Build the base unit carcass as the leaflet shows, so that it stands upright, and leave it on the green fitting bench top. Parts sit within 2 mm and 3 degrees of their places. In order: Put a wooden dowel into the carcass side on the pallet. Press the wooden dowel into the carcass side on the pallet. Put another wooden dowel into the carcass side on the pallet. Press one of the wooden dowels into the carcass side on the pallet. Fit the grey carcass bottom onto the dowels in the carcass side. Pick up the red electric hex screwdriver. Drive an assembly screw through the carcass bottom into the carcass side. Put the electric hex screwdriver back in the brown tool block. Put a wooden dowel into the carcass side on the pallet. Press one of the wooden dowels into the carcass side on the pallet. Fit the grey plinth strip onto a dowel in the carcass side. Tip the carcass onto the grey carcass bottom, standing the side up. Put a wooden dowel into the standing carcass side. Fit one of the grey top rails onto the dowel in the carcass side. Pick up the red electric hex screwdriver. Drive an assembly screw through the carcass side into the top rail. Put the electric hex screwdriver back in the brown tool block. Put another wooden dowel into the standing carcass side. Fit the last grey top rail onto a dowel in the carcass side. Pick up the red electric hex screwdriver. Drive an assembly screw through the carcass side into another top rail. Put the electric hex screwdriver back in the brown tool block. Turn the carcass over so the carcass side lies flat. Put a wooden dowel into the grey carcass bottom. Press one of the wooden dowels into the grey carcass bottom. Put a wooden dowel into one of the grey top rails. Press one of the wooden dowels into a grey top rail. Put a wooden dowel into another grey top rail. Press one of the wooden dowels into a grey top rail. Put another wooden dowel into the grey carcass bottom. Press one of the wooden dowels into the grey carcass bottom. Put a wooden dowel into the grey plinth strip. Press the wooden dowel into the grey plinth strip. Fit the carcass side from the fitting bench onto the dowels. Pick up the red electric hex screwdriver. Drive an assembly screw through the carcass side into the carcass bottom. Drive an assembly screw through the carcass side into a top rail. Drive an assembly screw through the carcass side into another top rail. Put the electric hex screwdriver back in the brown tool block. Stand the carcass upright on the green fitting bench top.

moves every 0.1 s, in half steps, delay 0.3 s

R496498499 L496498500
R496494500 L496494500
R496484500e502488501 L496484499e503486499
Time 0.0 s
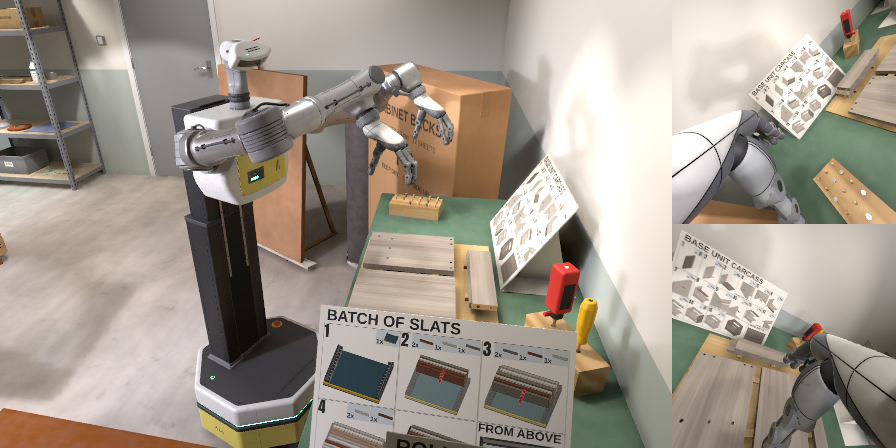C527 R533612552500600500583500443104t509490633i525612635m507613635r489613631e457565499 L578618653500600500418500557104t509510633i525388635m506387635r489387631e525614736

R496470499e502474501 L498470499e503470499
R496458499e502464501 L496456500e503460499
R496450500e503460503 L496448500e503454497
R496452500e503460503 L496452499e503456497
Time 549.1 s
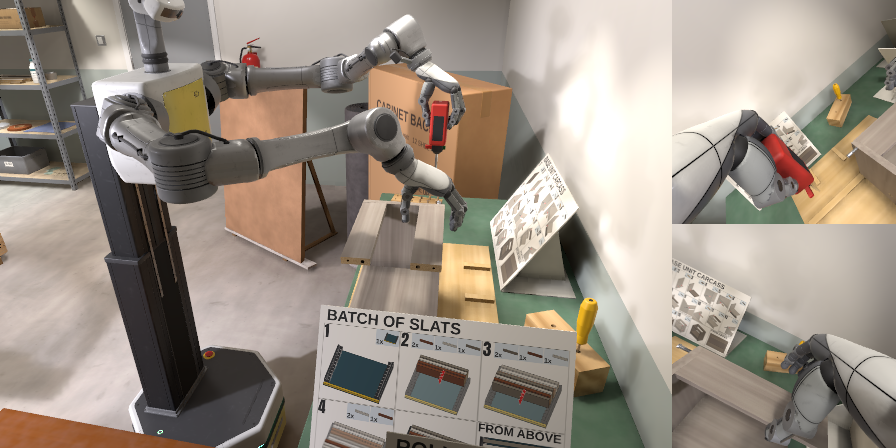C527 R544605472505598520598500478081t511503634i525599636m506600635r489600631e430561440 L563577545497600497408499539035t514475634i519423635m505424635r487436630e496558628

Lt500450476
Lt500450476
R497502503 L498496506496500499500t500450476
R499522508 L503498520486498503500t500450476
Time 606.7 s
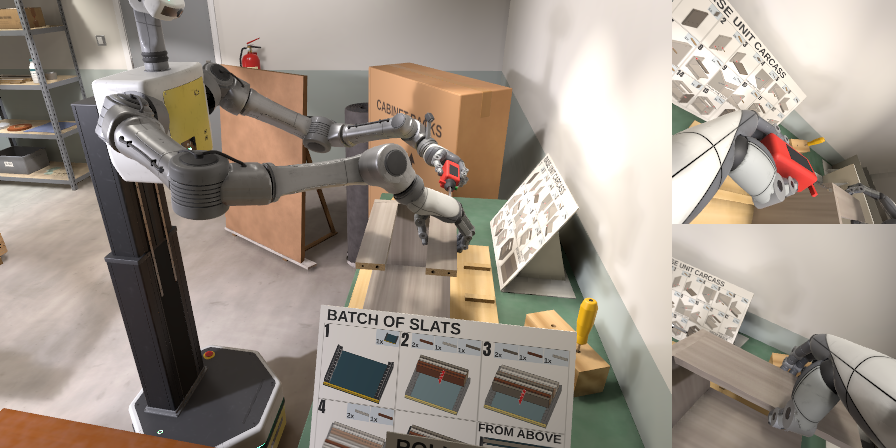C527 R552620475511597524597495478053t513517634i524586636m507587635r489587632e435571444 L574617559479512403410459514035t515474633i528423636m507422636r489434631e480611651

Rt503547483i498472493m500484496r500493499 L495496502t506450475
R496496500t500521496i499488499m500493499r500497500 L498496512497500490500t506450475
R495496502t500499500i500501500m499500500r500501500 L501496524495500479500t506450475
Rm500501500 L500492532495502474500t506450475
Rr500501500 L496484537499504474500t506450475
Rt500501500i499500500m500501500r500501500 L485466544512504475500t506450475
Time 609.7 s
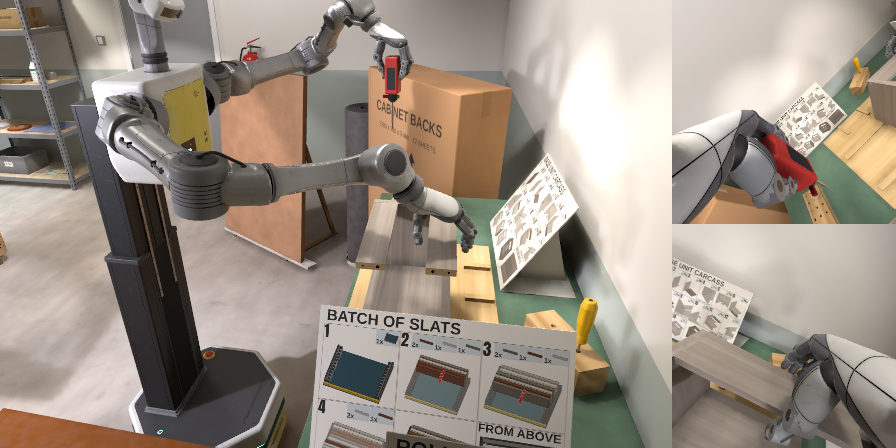C527 R552620476511597524597495478079t511503634i524599636m507599636r489600632e435571444 L540557617506600504408504538035t515474633i528423636m507422636r489434631e474552692

R496498499 L496496500t504450475
Lt504450475r500499500
R496498499 Lt504450475m499519493r500495502
Lt504450475
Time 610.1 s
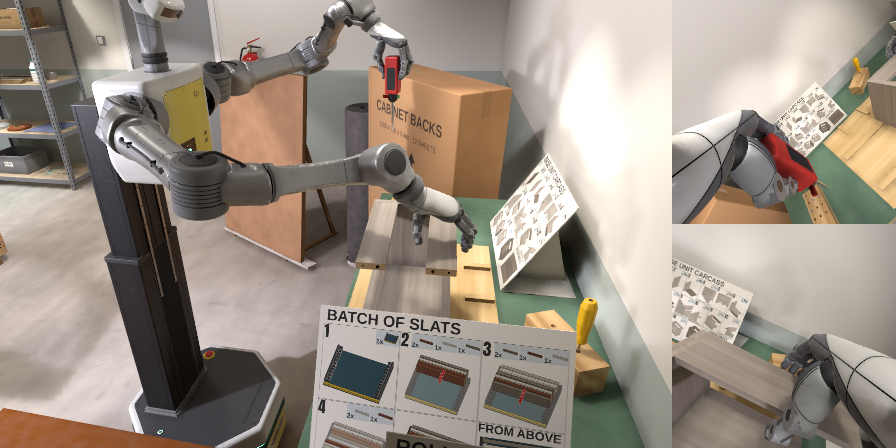C527 R552620476511597524597495478079t511503634i524599636m507599636r489600632e435571444 L540557617506600504408504538035t515474633i528423636m507422636r489436630e474552692

L496496500t504450475r500501500
R494488498 Lt504450475r500502499
R492464493e504474500 Lt503450475r500501499
R483444489499498502500 Lt503450475r500499500
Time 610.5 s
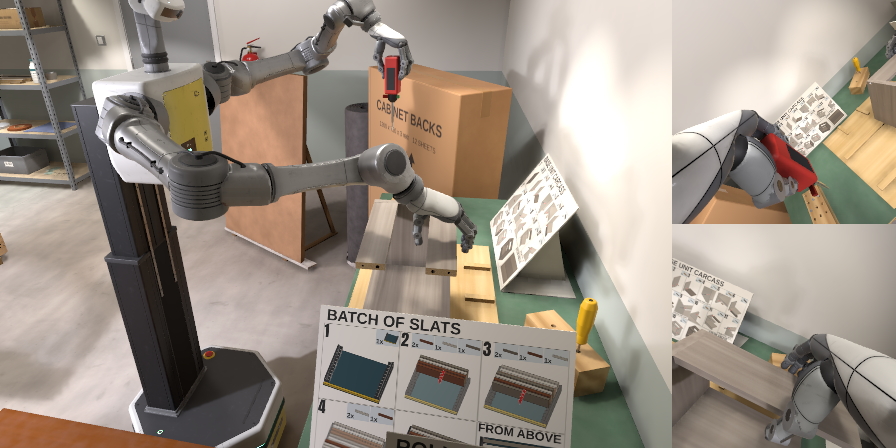C527 R552620475511597524597495478079t511503634i524599636m507599636r489600632e435571443 L540557617506600504408504538035t515474633i528423636m508422636r489432631e474552692

R462438492496496505500 Lt503450475r500501500
R441444497495492509500 Lt503450475r500503499
R419450503490488513500 Lt503450475r500502499
R405458508486486518500 Lt503450475r500498501
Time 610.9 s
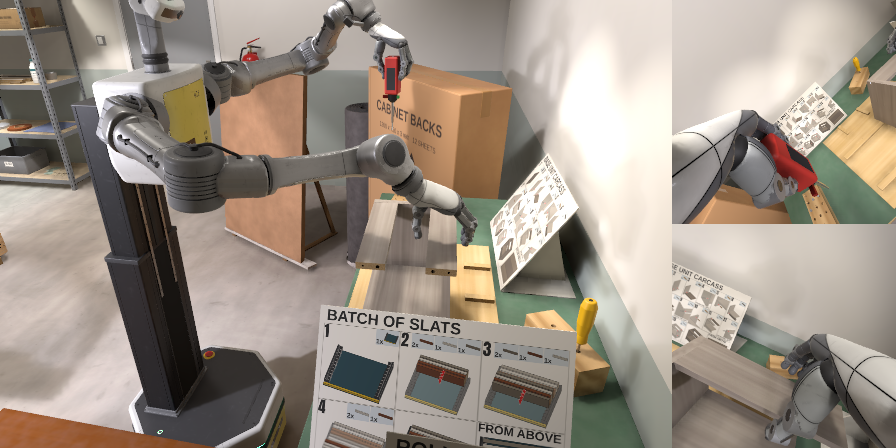C527 R549612474510597523598495479079t511503634i524599636m507599636r489600632e432564441 L540557617506600504408504538035t515474633i528423636m508422636r489433630e474552692

R399462510486486518500 Lt503450475r500498501
R401462511488486519500 Lt503450475
R408464511488486519500e466458487 Lt503450475r500499500
R419468509489488517500e475462492 Lt503450475
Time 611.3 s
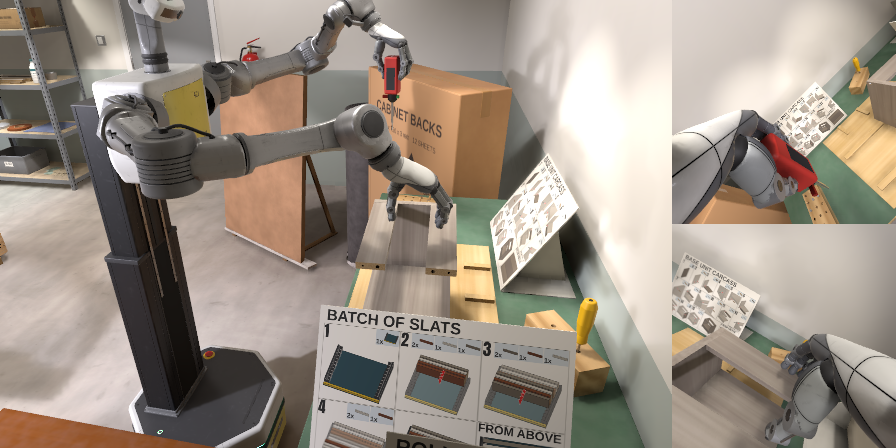C527 R531602474499599515599503487079t511503634i524599636m507598636r489600632e421555434 L540557617506600504408504538035t515474633i528423636m508422636r489434630e474552692

R439478508492492514500e484476496 Lt503450475
R461486506496494511500e496486500 Lt503450475r500502499
R482494502 Lt503450475r500503499
Lt503450475r500503499
